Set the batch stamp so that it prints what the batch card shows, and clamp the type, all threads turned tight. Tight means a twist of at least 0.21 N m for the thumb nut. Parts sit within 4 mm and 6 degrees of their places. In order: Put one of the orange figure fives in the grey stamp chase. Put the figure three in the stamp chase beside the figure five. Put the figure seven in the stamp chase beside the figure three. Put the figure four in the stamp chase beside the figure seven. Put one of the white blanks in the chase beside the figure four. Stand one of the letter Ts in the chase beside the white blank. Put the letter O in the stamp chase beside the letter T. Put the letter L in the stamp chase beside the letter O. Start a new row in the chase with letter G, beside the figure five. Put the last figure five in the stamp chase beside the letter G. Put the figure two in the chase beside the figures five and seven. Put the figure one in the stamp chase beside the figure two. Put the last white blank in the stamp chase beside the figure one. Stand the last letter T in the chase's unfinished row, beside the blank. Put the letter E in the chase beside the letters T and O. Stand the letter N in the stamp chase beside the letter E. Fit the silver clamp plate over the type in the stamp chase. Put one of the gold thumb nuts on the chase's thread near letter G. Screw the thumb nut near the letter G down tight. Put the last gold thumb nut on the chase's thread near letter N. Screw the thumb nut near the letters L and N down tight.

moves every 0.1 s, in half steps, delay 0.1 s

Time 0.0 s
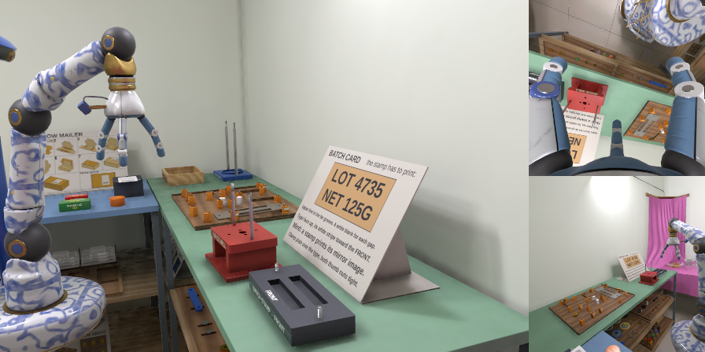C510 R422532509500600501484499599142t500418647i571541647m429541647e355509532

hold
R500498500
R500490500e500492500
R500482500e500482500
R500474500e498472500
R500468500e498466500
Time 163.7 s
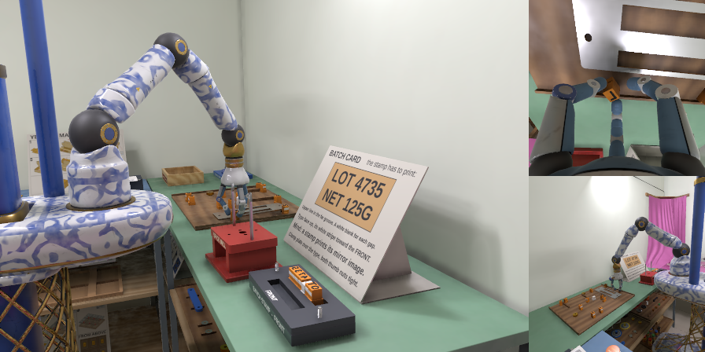C510 R476594606500600500600500491033t500476647i521512646m479512646e439469569

R500500500t500512500i490494500m510494500
Rt500502499i499499499m501499499
Rt500503497i498499498m505495496
Rt500506495i495497495m509492493
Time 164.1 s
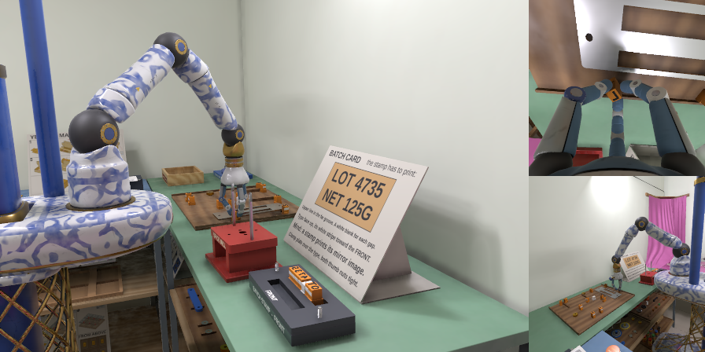C510 R476593606500600500600500492018t500483648i512507647m483512648e439468569

Rt500508495i493496495m510491493
Rt500510496i493496497m510491495
Ri497498499m508490496
hold
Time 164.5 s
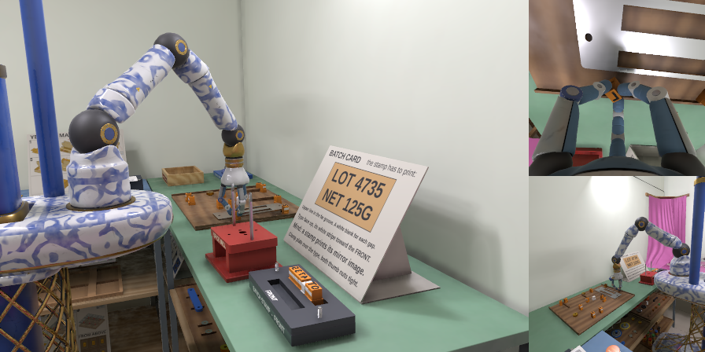C510 R476594606500600500600500492014t500483646i508505643m485511646e439469569

Rm508489495
hold
R500496500
R500480500
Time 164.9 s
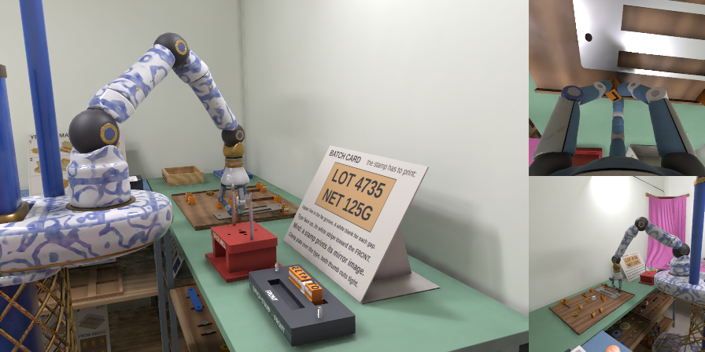C510 R476594606500600500600500492014t500483647i508505643m485511646e439468569

R500462500
R499452497500502500500m507488495
R503448492500504500500
R516456472500512500500
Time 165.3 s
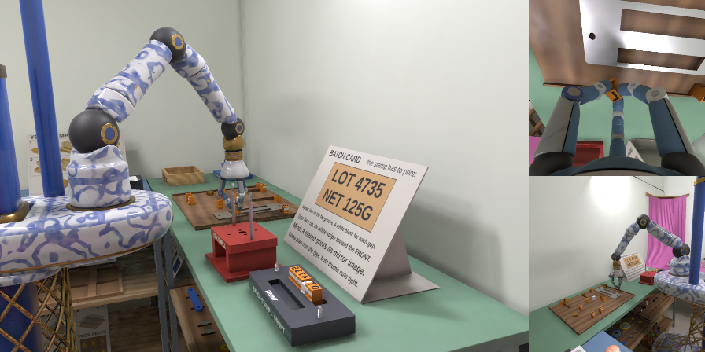C510 R476586605500600501600500491014t500483647i508505643m485511646e436463565

R531466447501522498500e494474475
R541472425501532498500
R548470413501538498500
R551468404500540500500
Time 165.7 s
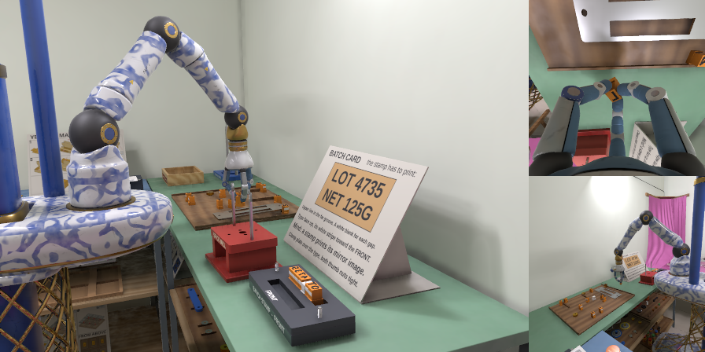C510 R483578593501600502596499473014t500483647i508505643m484511646e436457558

R551468404500540500500i498500499m507487495
R549468403501540498500
R547470402503540499500
R547470404503540499500
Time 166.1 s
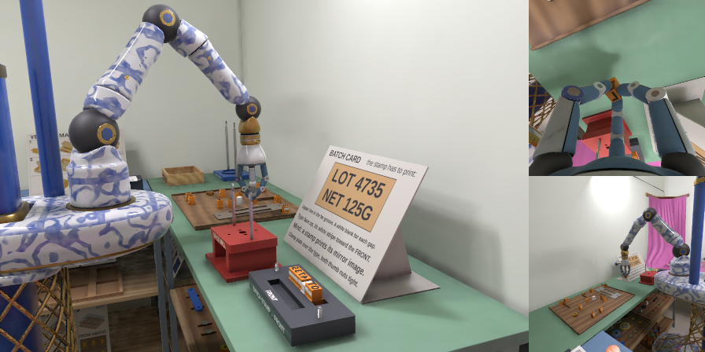C510 R495571572503600503584499445015t500483647i507505643m483510647e438452548

R545472402500542500500
R544476401500542500500
R542482398503542499500
R541490396503542499500
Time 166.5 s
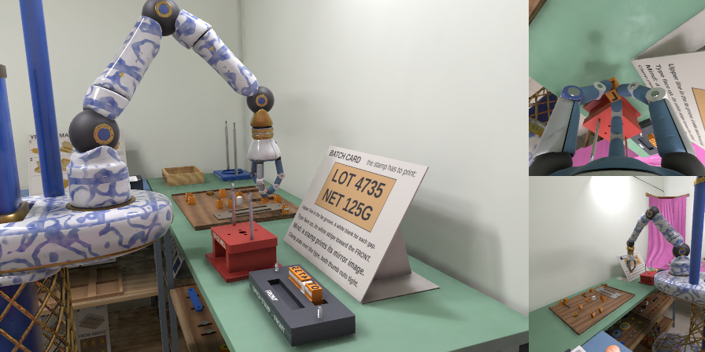C510 R504565550504600504563500422015t500483647i507505643m483510647e441450540

R537498396503542499500
R535502396503542499500i500499500m509488494
R532502392503542499500
R529502394503542499500
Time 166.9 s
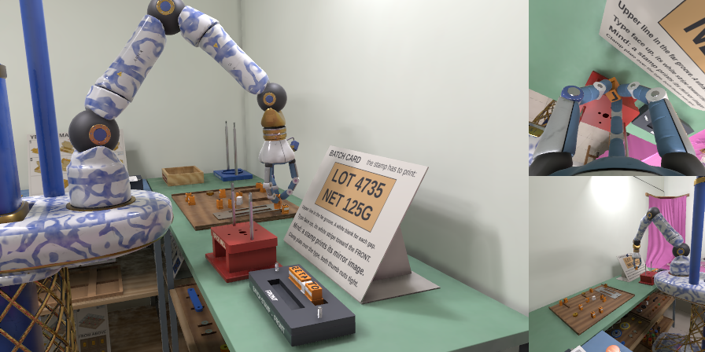C510 R512565530505600505539502408015t500483647i507505643m483510647e446451535

R527502393503542499500
R523506392504542501500
R523512392504542499500
R521518393504542499500
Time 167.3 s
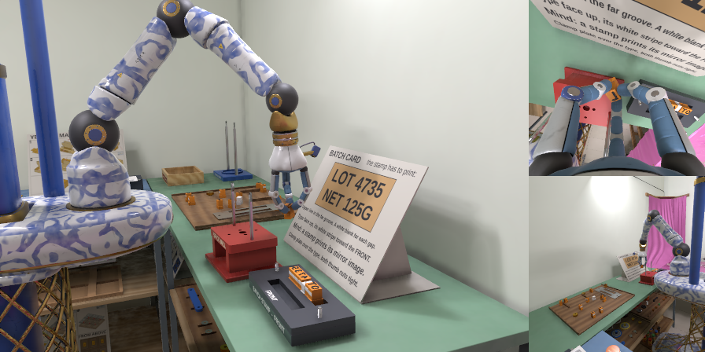C510 R518566507507600506508505400015t500483647i507505643m483510647e453454527

R517520392504542499500
R515522391504542499500
R513522392504540499500
R511522391504540499500
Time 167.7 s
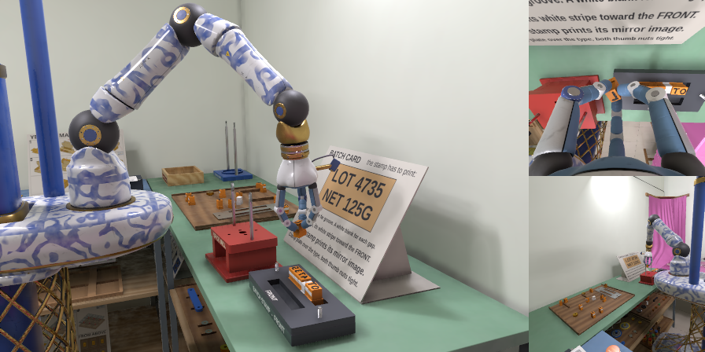C510 R522570483508599507476509403015t500483647i507505643m483510647e463461517

R509522391504540499500
R509522391504540499500
R509522395504540499500i501499500m510489493
R506520405502536501500
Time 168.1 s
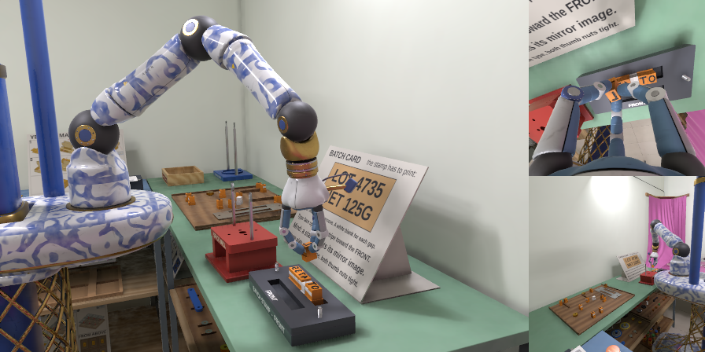C510 R524575459510599509448513415015t500483647i507505643m483509647e470470504

R505516419502530501500
R504512442503522499500i497499499m510490494
R503508463501514498500
R502502484i499500500m510489494
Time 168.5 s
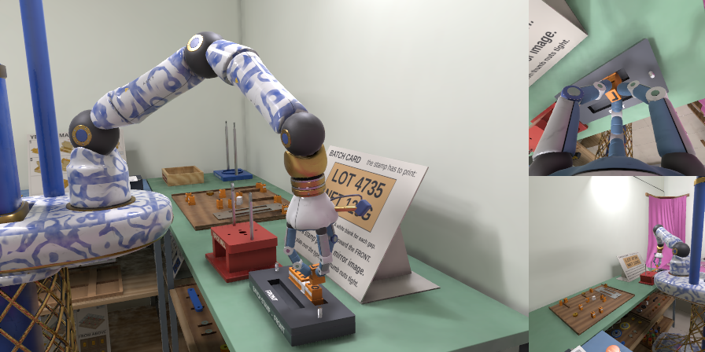C510 R526579441511599509430514431014t500483647i508504643m483510647e474480492

R499500496500502500500
hold
hold
R504502501496492499500e503502510
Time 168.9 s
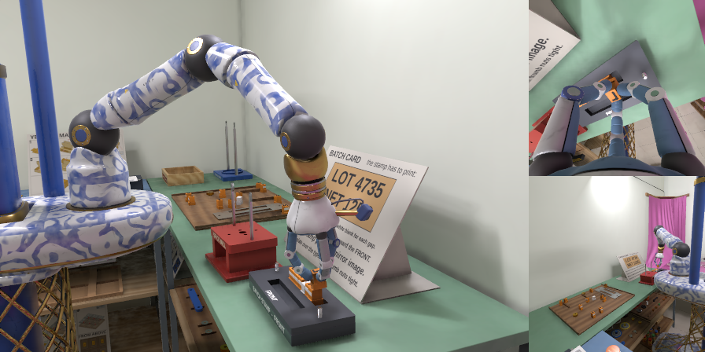C510 R526579440511599509428514432014t500483647i508504643m483510647e474480491

R504506501492484497500
R503514503492484497500
R501518503494488498500
R501524503
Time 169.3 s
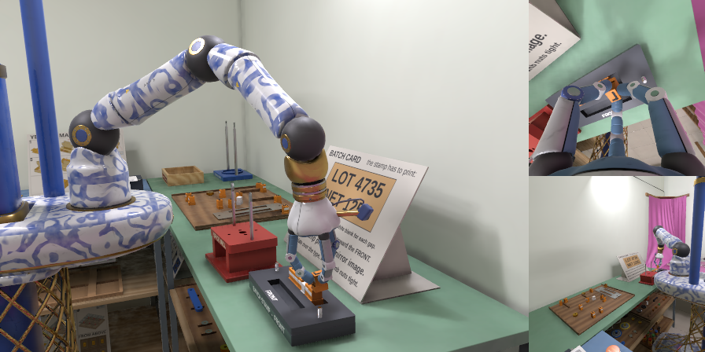C510 R526581440512599506435512425014t500483647i508504643m483510647e475481493

R501526504
R499520502
R498514499
R496508499
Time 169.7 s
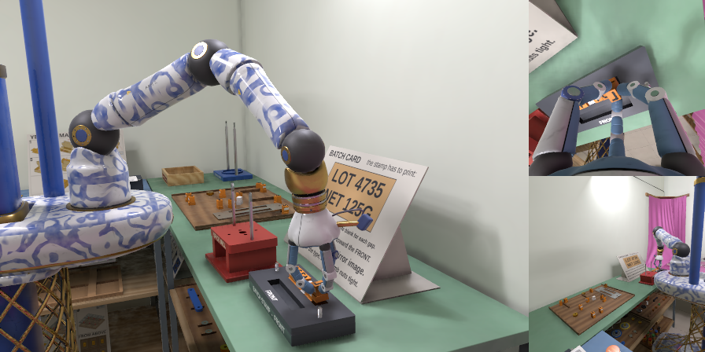C510 R527586440512599505437512424014t500483647i508504643m483510647e475483492

R496504499499500502500
R500504500497500508500
R504506501496500511500
R505508504495500515500
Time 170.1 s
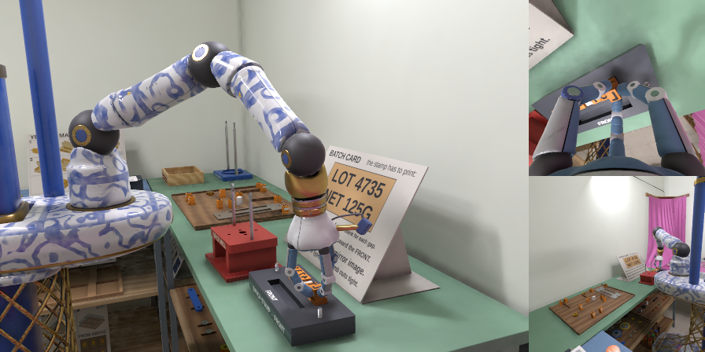C510 R526587440510599504436510424014t500483647i508504643m483510647e476484493

R508508503495500515500
R506508502497500509500
R502506501
hold
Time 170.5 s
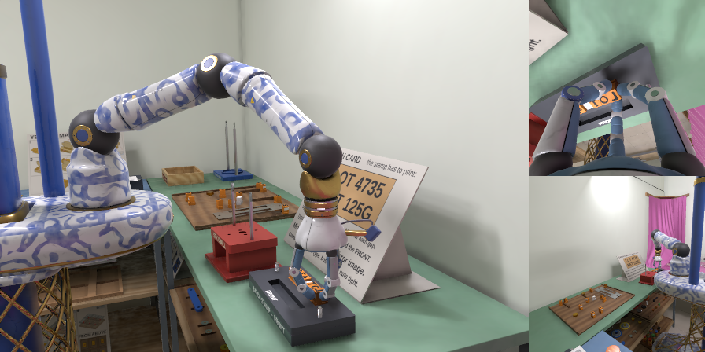C510 R527589441500600501436501423014t500483647i508504643m483510647e479490495

R500500500
R500500500
hold
Rt499507497m508492495
Rt500502499m503497499
Rt500499500i501500500m499500500
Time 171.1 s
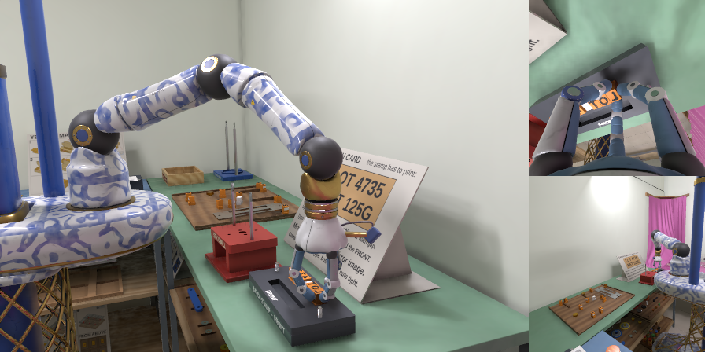C510 R527590441500600501436501423015t500483647i508504643m483510647e479490495

Rt500499500i501501500m499500500
Rt500498500i502501500m498500500
Rt500498500i503502501m498501500
Rt500494499i507504501m495502499
Ri509505502
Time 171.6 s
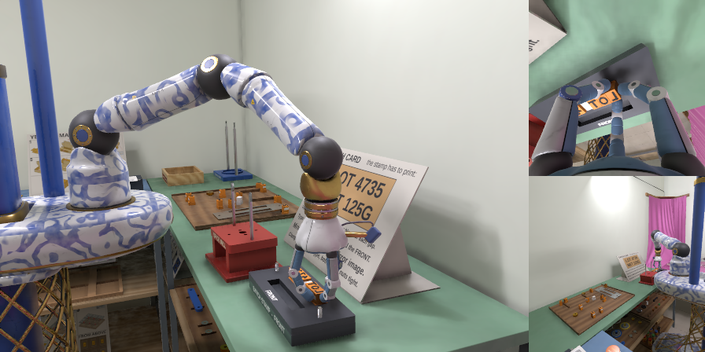C510 R527590441500600501436501423020t500480647i509505643m481512647e479490495

Rt500497500i508505502m498501500
Ri506504502m501500500
hold
Ri503501501m501499500
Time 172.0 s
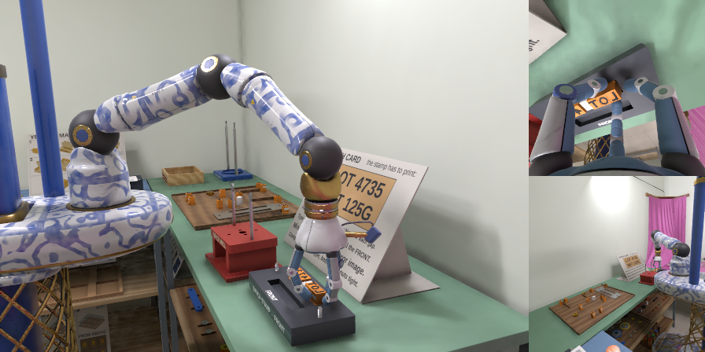C510 R527590441500600501436501423032t500476647i518511645m478513646e479490495

hold
hold
R500482500
R499464504500498500500t500499500i501501500m499500500
R496460518500488500500
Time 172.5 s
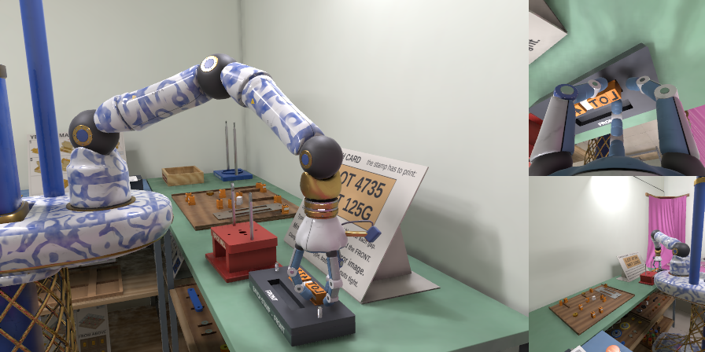C510 R527588441500600501436501423033t500476647i521512646m479512646e479489495

R492466535500478500500
R489466560500464500500
R485466579500452500500
R481466589500448500500
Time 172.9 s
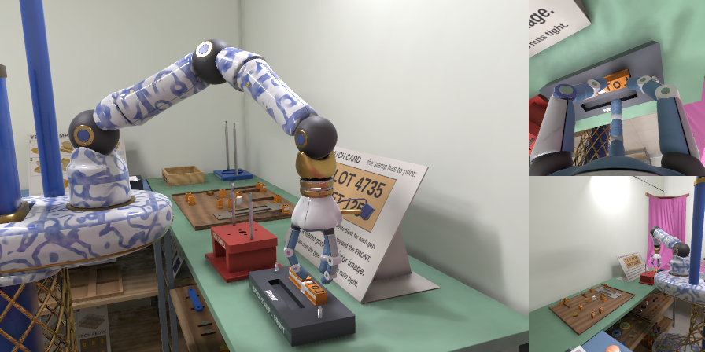C510 R525579450501600501453501412035t500475647i522512646m478512646e474477503

R481466591499446502500
R481468591499444502500
R482472593501442503500
R482478593501442503500
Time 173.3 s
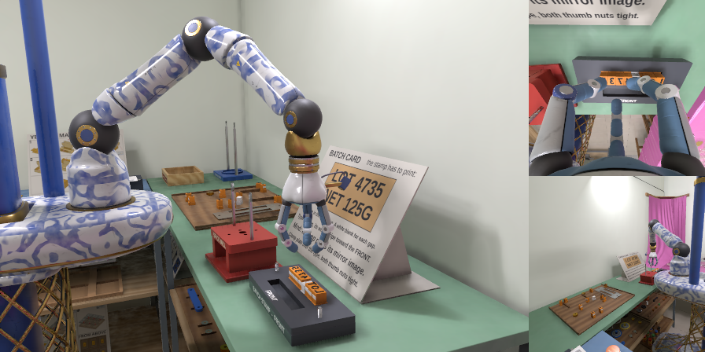C510 R521572470501600500492501400035t500475647i522512646m478512646e466464514

R482482593500444500500e464464542
R482482593500444500500
R481482595501442503500
R482484593501442503500
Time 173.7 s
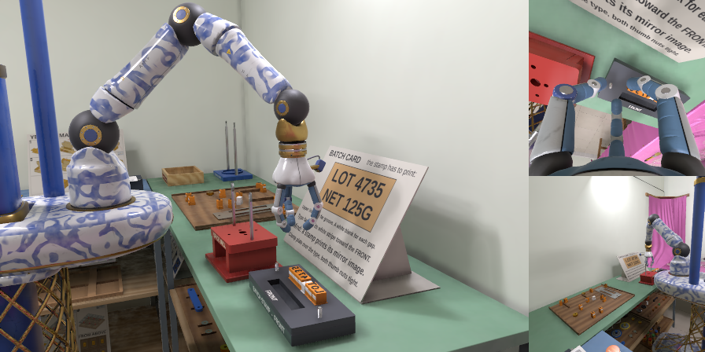C510 R517568490501600500535500406035t500475647i522513646m478512646e458456522

R480488593500444500500
R479496595500444500500
R481504595499444502500
R482508593501444503500
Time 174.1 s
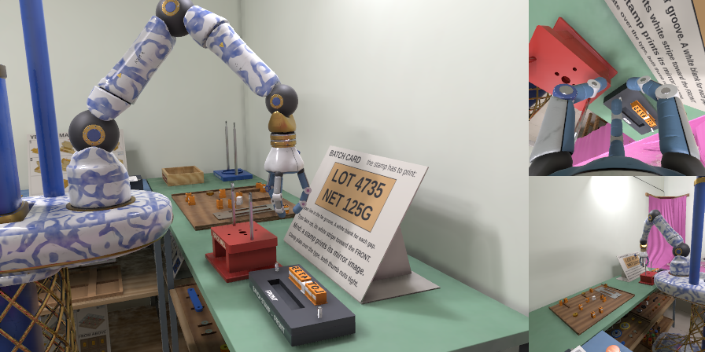C510 R513567508501600500567499426035t500475647i522513646m478512646e452453526

R483508591502444501500
R483508583500448500500
R485506573500456500500
R489504555502466501500
